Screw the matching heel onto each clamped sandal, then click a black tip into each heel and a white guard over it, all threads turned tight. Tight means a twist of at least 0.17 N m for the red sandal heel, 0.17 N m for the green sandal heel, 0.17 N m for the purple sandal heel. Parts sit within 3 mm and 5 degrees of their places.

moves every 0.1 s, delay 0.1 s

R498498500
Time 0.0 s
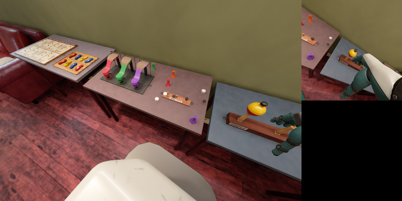C554 R596586275500600501558499582096t515488623i521606624m504606625r487607622l472604602e607593204 E534551

Rm500498500
Ri498500500m500481499r500489501l500498501
Ri496500500m500456485r500458494l502476507
Ri495500500m502445462r502437467l506446496
Rm502460457r503450448l507440468
Ri498500500m502483470l505462455
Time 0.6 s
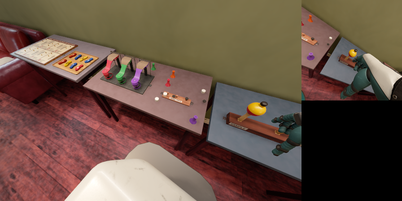C554 R596586275500600501558500582076t515488623i517605624m505552599r488549602l476561605e607593204 E534551

Rl501489465
Rm500499494l500500486
Rm500500495r500501495l500501494
R499496501
R498490500e500491496
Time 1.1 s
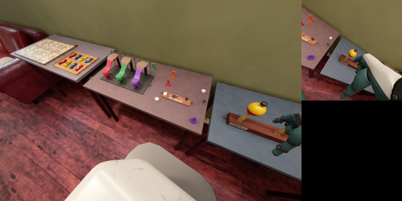C554 R596586275500600501558500582072t515488623i515605624m506543576r490539569l478538562e607593204 E534551

R498481500e499482495
R498473500e498474495
R498469500e498473498
R498469500e499472498
R499470501e499473496
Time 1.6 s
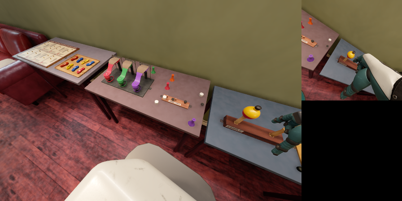C553 R598585277500600501558499582072t515488623i515606624m506544574r490540566l478539560e607593207 E534551

R499473501e498474495
R498475501e498475495
R498475501e498475495
R498474501e499474495
R499476501e499475494
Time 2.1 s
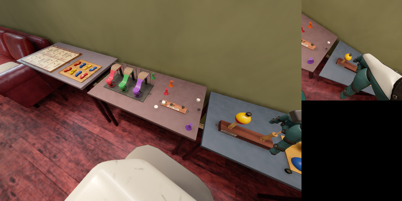C552 R599585279500600501558499582072t515488623i515606624m506544574r490540566l478539560e607594210 E534551

R499482501e498478490
R499490501
R498496500
hold
hold
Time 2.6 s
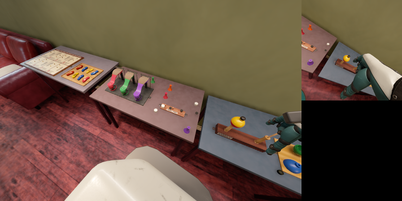C552 R600588280500600501558500582072t515488623i515606624m506544574r490540566l478539560e607596209 E534551

R499497501
hold
B500501501
B500504507
B500508517
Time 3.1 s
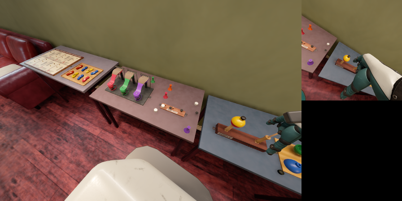C552 R600587280500600501558500582072t515488623i515606624m506544574r490540566l478539560e606596210 E534551

B500513529
B500518540
B500523549
B499528558
B499532565
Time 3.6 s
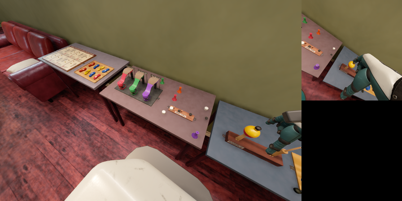C552 R599587280500600501558499582072t515488623i515606624m506544574r490540566l478539560e606596211 E534551

B499534572
B499536577
B498538582
B498540584
B498540585
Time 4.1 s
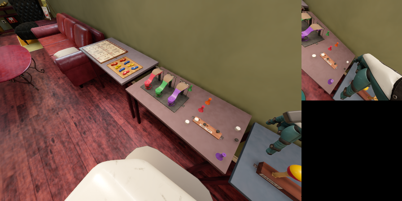C552 R600587280500600501558500582072t515488623i515606624m506544574r490540566l478539560e606596210 E534551

B498540585
B498540585
B498538580
B498536576
B498533571
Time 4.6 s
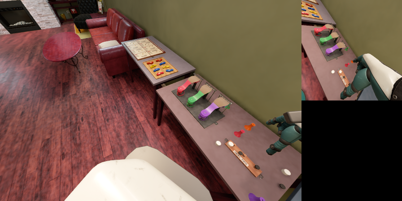C552 R600587280500600500558500582072t515488623i515606624m506544574r490540566l478539560e606595213 E534551

B499530563
B499526555
B500522546
B500517537
B500512526
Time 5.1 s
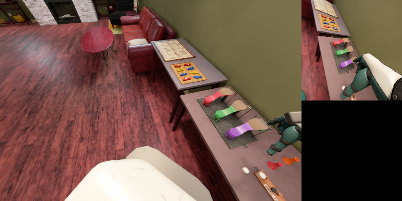C552 R600587279500600500558500582072t515488623i515606624m506544574r490540566l478539560e607595210 E534551

B500507516
hold
hold
hold
hold
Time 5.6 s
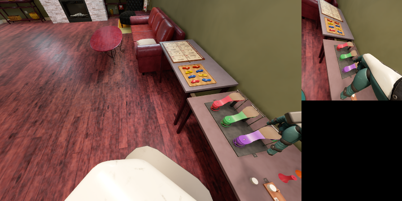C552 R600587280500600501558500582072t515488623i515606624m506544574r490540566l478539560e607595208 E534551

hold
hold
E489499
R499499500 E466498
E434496
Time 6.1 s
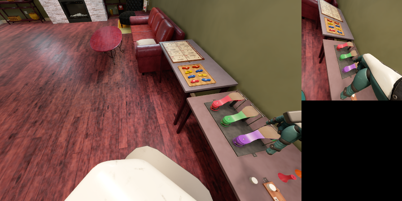C552 R599587282500600501556499583072t515488623i515606624m506544574r490540566l478539560e607595211 E533551

E401493
E372491
E351490
E339490
E339490
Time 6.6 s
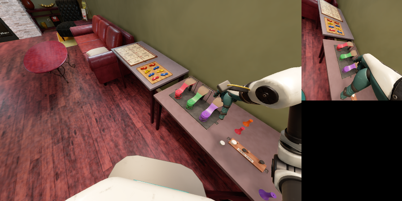C550 R564588322499600500512500599072t515488623i515606624m506544574r490540566l478539560e604596264 E506549

E349490
E369491
E399493
E435496
hold
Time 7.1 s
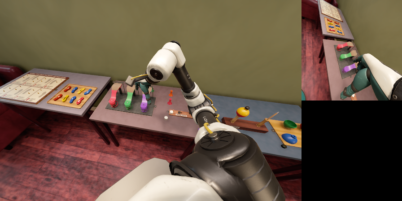C547 R480589342499600500438500578072t515488623i515606624m506544574r490540566l478539560e549597329 E461547

hold
hold
hold
hold
hold
R497504497497499500500t500502501i500498501
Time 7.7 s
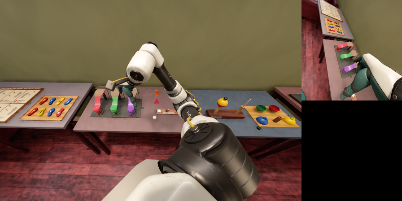C547 R471589340499600500432500573072t515488623i515606624m506544574r490540566l478539560e542597332 E456546

R495511496494497501500t500512501i500489501
R492520494489494502500i500488501
R490528492485493503500t500513501i500487500
R487540489478492507500i500488500
R485550486471493511500t500506498i500487500
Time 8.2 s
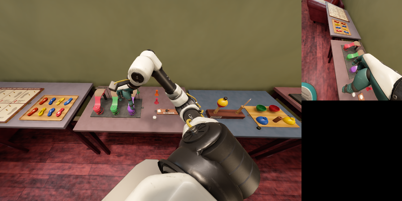C547 R468598337497599484426508567049t515502625i515590625m506544574r490540566l478539560e545600330 E456546

R487556485466497516500t500509499i500487500
R489556487464504520500t500511500i500489500
R495554494465512522500t500512500i500495500
R501550504468520522500t500502500i499500500
R509547515473528520500t501509499i501489498m500500499r500500499l500501499
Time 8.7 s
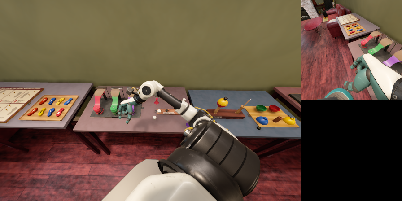C547 R462623331468571437424520561028t515516624i516574625m506543574r490540566l478539560e561609315 E456546

R517545524477534518500t500502500i500498500m501500500
R526543532481538514500t500504500m500500501
R535542537484541511500t500508499i500494499m500501500
R543539539488542507500t501522495i502479494m500500497r500500497l501500498
R549535539491542504500t500504500i500497500m500500499r500500501l501500500
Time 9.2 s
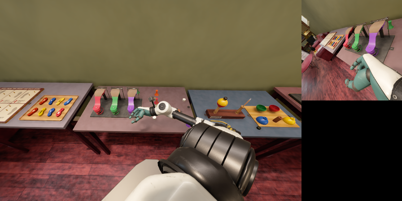C547 R472643345420537453462529588016t516524624i516567624m506544574r490540565l478540559e578609298 E456546

R553529537492542502500t499493501i499510502m500500501
R553523534493540501500r500500502
R543515525495533500500l500500501
R530507517496524500500t500497501
R521501512497518501500e506499490
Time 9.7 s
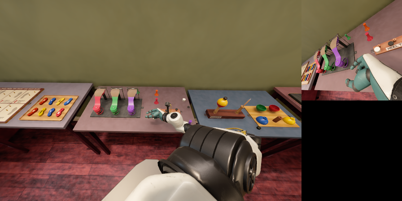C547 R495655362405532504518540590021t515522624i515571625m506544574r490540566l479539559e588603287 E456546

R519500511497516500500e503501490
R520502510497517500500
R525500512495523501500
R533496515491532503500
R534492514486538505500
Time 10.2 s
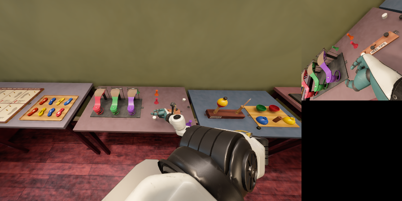C547 R510655370413532537548548574022t515521625i515572625m506544574r490540566l479539559e592600283 E456546

R528490509482539507500
R516491503478536508500
R506493497474532509500
R501499494472528508500
R500505492471524505500
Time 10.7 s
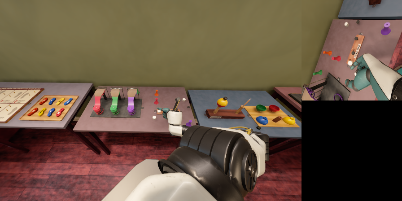C547 R520653372436540565567570523022t515521625i515572625m506544574r490540566l479539559e592599286 E456546

R505512491470521501500
R512516491469520498500
R524519491468521495500
R534520493468523493500
R545517494469526491500
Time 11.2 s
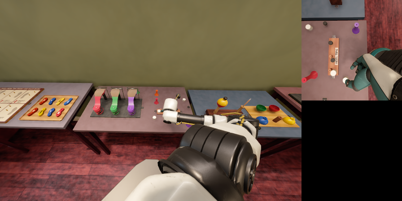C547 R528662367459572556565566463022t515521625i515572625m506544574r490540566l479539559e589594300 E456546

R553513495469528490500
R560507495470531490500
R563501495471533491500
R561495495474534493500
R557491494477535495500
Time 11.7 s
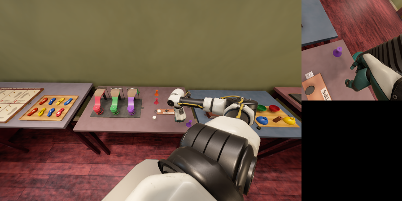C547 R556668363492596525540526412022t515521625i515572625m506544574r490540566l479539560e588582312 E456546

R549491494481531497500
R540493494486526499500
R527499494491519500500
R516503496495512500500
R507504496
